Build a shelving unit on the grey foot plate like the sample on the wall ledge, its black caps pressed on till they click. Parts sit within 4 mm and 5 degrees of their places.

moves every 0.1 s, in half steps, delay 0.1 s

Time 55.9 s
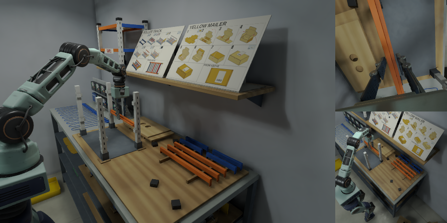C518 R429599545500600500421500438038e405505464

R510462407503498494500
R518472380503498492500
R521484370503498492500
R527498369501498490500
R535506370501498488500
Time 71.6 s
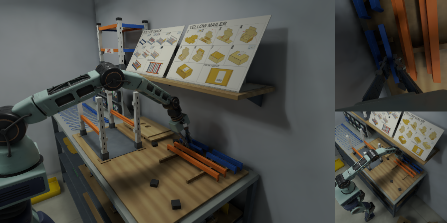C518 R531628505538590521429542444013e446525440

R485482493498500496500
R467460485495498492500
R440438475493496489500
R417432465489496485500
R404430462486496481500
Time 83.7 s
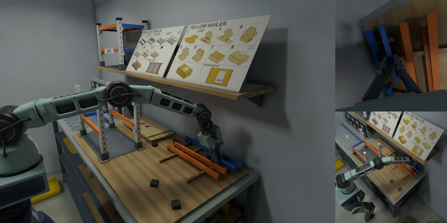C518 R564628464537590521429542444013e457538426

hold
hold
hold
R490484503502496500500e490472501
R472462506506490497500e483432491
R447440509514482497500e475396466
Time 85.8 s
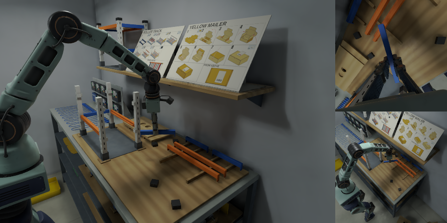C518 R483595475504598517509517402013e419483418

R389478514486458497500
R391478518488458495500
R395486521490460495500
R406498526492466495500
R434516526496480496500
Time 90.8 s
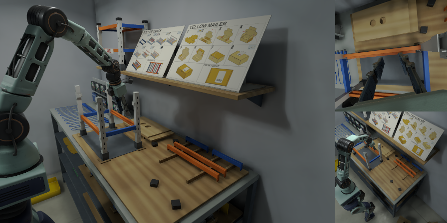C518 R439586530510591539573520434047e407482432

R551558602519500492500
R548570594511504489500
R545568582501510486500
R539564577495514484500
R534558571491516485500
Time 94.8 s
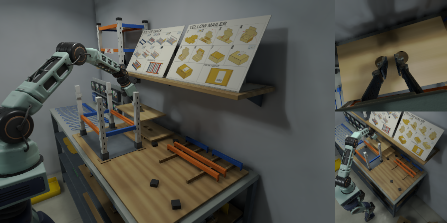C518 R452593563535589528562501422023e401504465

R500498498498500500500
hold
hold
R487498493
R475500484
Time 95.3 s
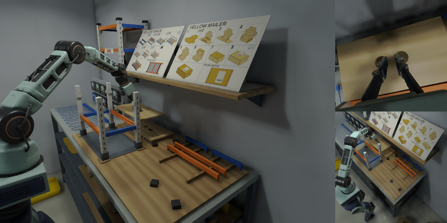C518 R451593562535590527562499421023e400503464

R464500475502500498500
R459500469
R455500464500502498500
R448498460
R444498459500500498500
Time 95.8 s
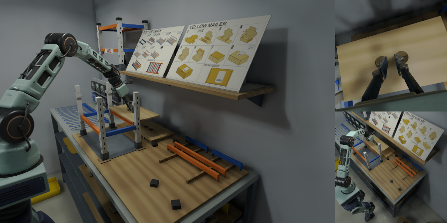C518 R440593554536589527561499421023e392493458

R446498457
R444500457500500498500
R446500457500500498500e455472472
R444500457502500498500e455472472
R446500459
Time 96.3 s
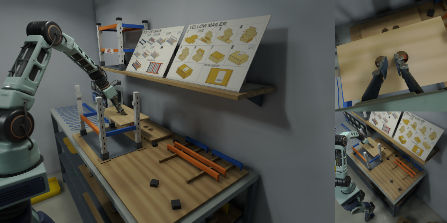C518 R426594542538588529562499421023e381484449

R448500460500500498500
R451502462500500498500
R457504466502500498500
R466504473502500498500
R481502484
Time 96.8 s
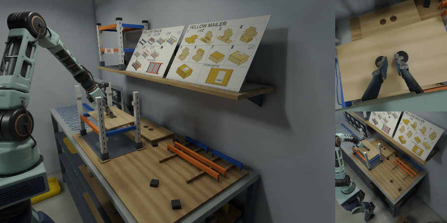C518 R413595532540587531562500421023e373480442

R494500495
hold
hold
R494502495
R487506489502500498500
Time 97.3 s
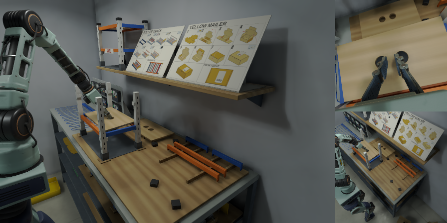C518 R411595531540587530562499421023e373479442

R487506489
R489504493498500502500
R496506498495500506500
R500508502495500506500
R502508502497500506500
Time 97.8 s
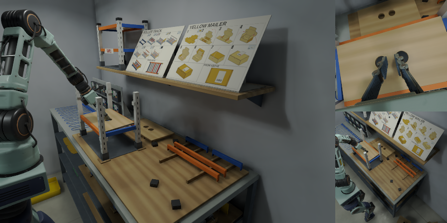C518 R409597529538588529562499421023e373480442

R502506502496500504500
R502504500
hold
R500502500500500500500
hold
R500498500
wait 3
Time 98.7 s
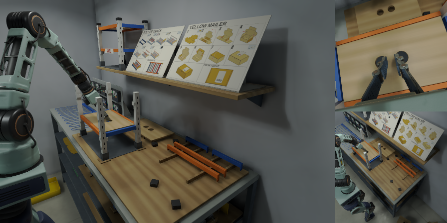C518 R409598530535590527562499421023e375480443

R500500500500500500510
R500500500500500500506
R500500500500500500522
R504484502
R513464507
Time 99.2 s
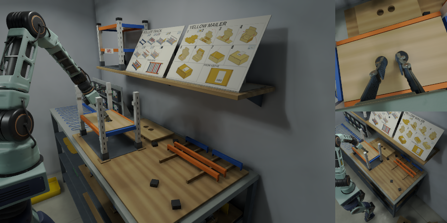C518 R409597530536589527562499421043e375480443

R545460530502500498500
R583468559
R611480577502500498500
R615492580
R609520573502498498500
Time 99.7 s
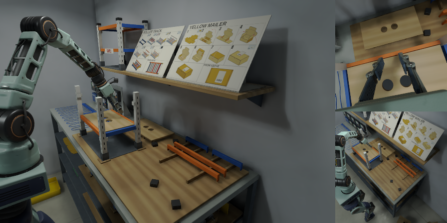C518 R428590543537589528561499421048e383483447

R604552567500498496500
R600576564
R592586560502498500500
R583588555502500502500e555600557
R574584548500500504500e548604548
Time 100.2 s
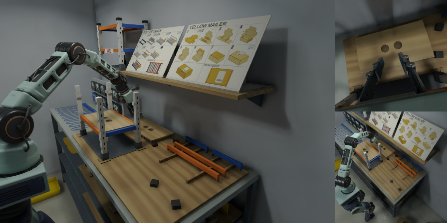C518 R457608562536589527562498421048e403510468

R558570539e541594537
R543552528502500502500
R524530518
hold
hold
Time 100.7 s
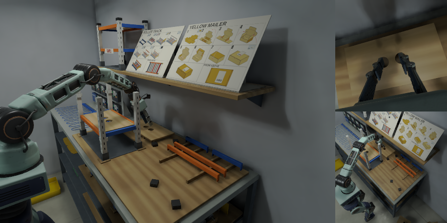C518 R468620569534590526562500421048e411527474

hold
R498518502
R500534502
R500540500
R500534500
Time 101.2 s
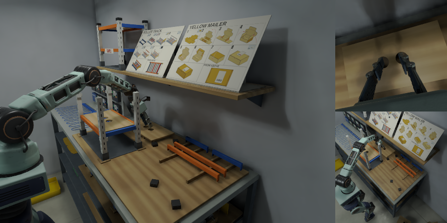C518 R467626569535590527562500421048e411530475

R500520500
R500506500
hold
R500500500500500500464
R500500500
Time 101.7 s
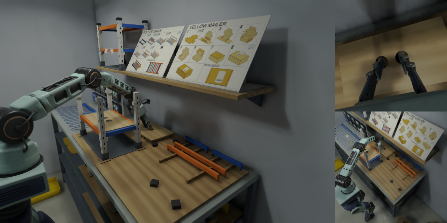C518 R467628569535590527562500421046e411532475

hold
hold
hold
hold
hold
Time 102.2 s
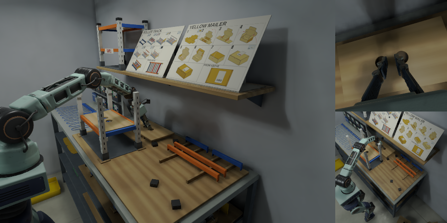C518 R467628569535590527562500421023e411531475

hold
R494472501502500498500
R486440497506500497500
R467404495510502495500
R451388488510502495500
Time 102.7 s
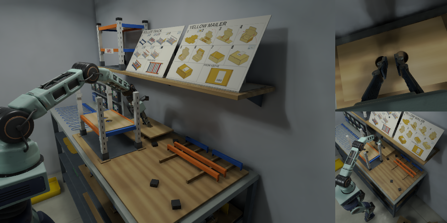C518 R464617568537588531561502421023e407520472

R449380488500500500500
R459384486490498505500
R464418479488498505500
R466456475494500503500
R475482484498500502500
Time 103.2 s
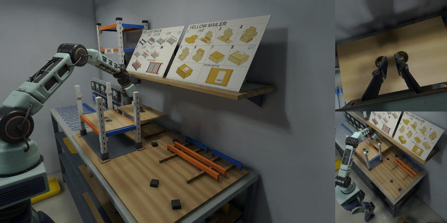C518 R452594563535589527562500421023e401504465

hold
hold
hold
R487498491
R476500482
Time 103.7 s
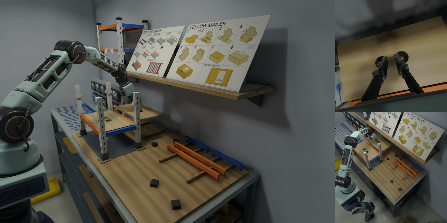C518 R450593562534590527562500421023e400502464

R468498475
R461500469
R453500466
R450500460e462464477
R446498459e460464475
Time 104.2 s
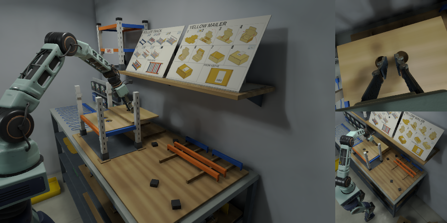C518 R439594553535590527562500421023e393493458

R446498459
R446500459
R448500458
R446500459500500498500
R446500459
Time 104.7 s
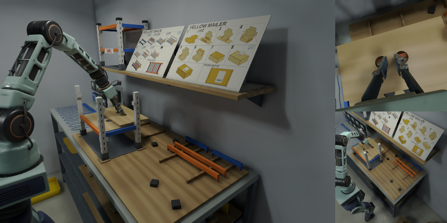C518 R426594543535590528562500421023e385486451

R448500460
R453500462
R457502466
R463502471
R474506480498500502500
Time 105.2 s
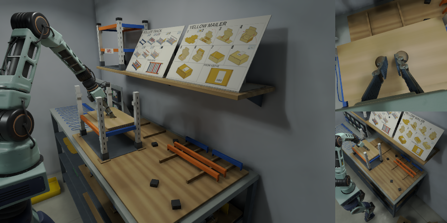C518 R413595533536589528562500422023e378481444

R485510489
R494508495
hold
hold
hold
R500504500500500500510
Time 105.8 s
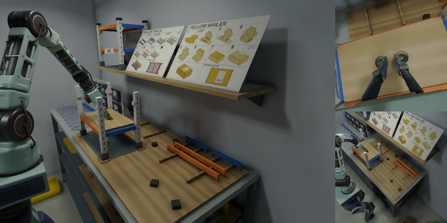C518 R411596531535590527562500421023e377480443

R500504500500500500506
hold
hold
R501488494498502500503
R501466484498504502500
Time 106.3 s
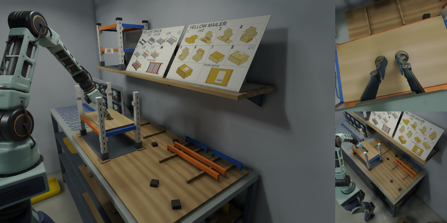C518 R410596530535590527562500421033e377480443

R519456466495512508500
R555458445489522515500
R582468433486528519500
R588472426488532521500
R585474416494534519500
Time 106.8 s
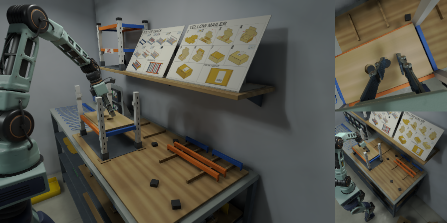C518 R423586518528595514547499412036e382476435

R582478409499534516500
R580486405505534512500
R578490407509536507500
R575498417514542501500
R573508435521550490500
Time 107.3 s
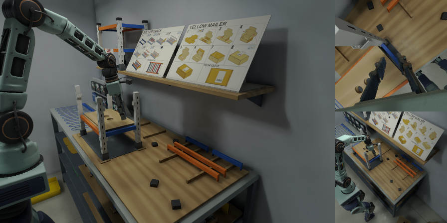C518 R447582491521597511510509401036e388472421

R574516455522556480500
R578524475522558474500e491502515
R586530499522554474500e500514546
R596536516518546478500e514526573
R606538523517540482500e526538590
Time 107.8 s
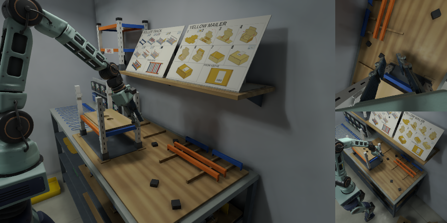C518 R467588485543589515469530410036e387472423

R611538530515534487500e534548595
R611538534513530487500e540556593
R605538535513526489500e543560583
R600538537511524491500e544564572
R598538538511520491500
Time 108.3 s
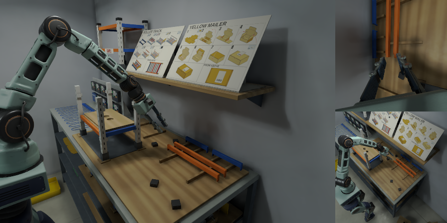C518 R499599494557582509446545429036e400489449

R592538540511516491500
R586536539509514493500
R584536539509512493500
R584538539510510495500
R584538539510510495500
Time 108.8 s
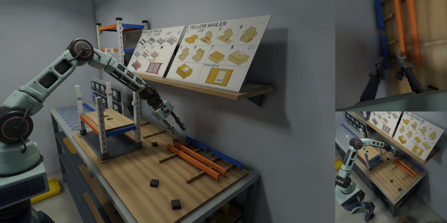C518 R523609503562578508440554441036e416508460

R582538539510510495500
R574536538509510493500
R561530533508508495500
R538518523506504495500
R515508511
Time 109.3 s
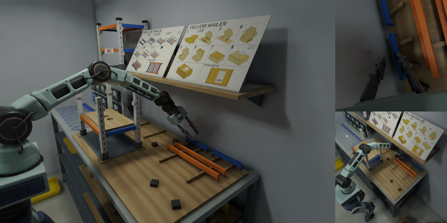C518 R541617511565576507437559451036e428527463

hold
hold
hold
hold
R500514502496500504500
R500530502495500508500
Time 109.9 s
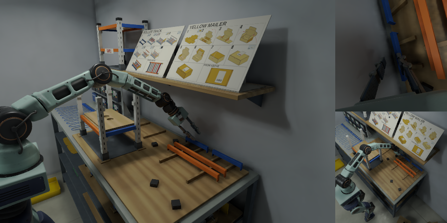C518 R541617511566575508437560451036e428528463

R502538502493498511500
R502534502493498511500
R500532502493500511500
R500530500493500509500
R500520500
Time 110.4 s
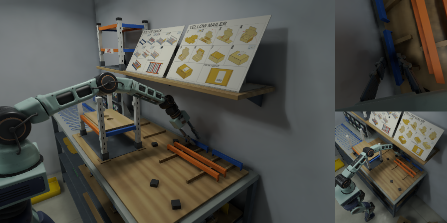C518 R541627512558581502432550446036e435540461

hold
R502498500500500500500
R502498500500500500464
hold
hold
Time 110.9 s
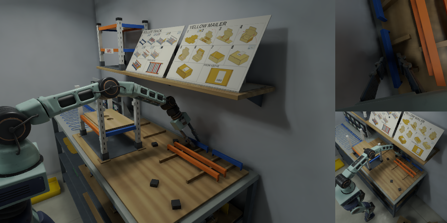C518 R541628512557582501432548445035e435541461

hold
hold
hold
hold
hold
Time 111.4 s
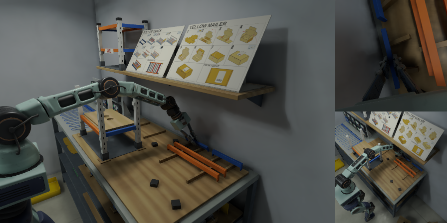C518 R541628512557582502432549446013e435541461

R483484493498498500500
R464466483496494502500
R437448467494488505500
R414446455493484507500
R399444451491482507500
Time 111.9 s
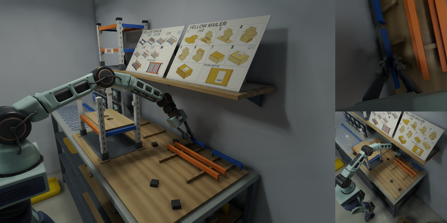C518 R531620507556583503435546440013e427519459

R395444449489482507500
R395444449489482509500e434398460
R397444451489482509500
R394442457489480511500
R394442461489478513500
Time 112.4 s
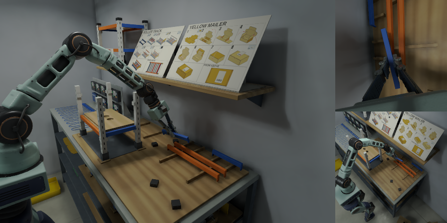C518 R503605493550587506444537426013e409491447

R394440463489478513500
R395440467487476513500
R392440477487476515500
R390442487487478515500
R390444504487480513500
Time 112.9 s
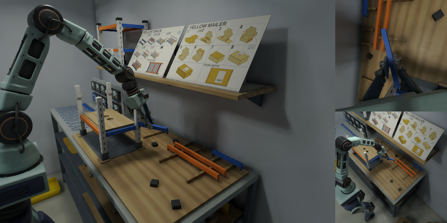C518 R474589485538592507459524412013e394475427

R387444518489482511500
R387446536489486509500
R388450548489488507500
R393454558491488507500
R395456565493490507500
